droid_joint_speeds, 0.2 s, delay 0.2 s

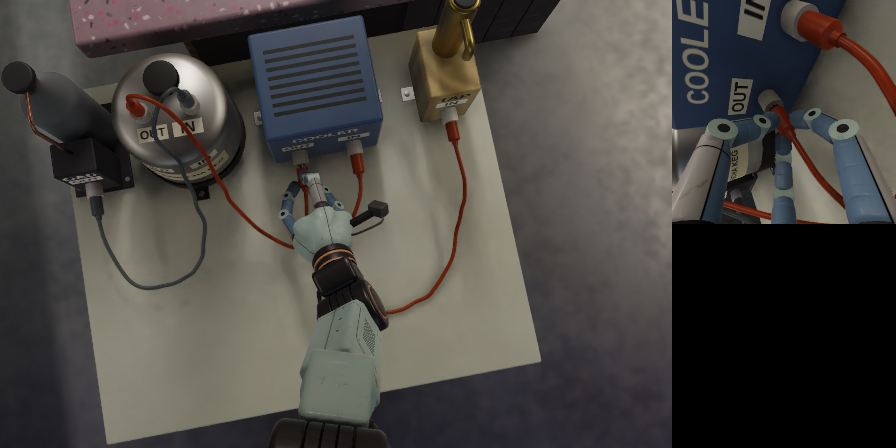R joints 17 43 110 145 43 29, 616 -99 61, 83 14 -54, -56 17 -81, 13, tips 0 -13 145, 13 8 146, -14 7 146. Torso joints 251. Base. Camera 419 -118 1096, 12 -2 -99, -17 -99 0

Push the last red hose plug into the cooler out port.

[-0.01, 0.04, -0.10, -0.05, -0.04, 0.05, 0.93, 0.000, 0.013, -0.013, -0.019, -0.011, -0.022, 0.021, -0.007, -0.022, 0.000, 0.000, 0.000, 0.00]
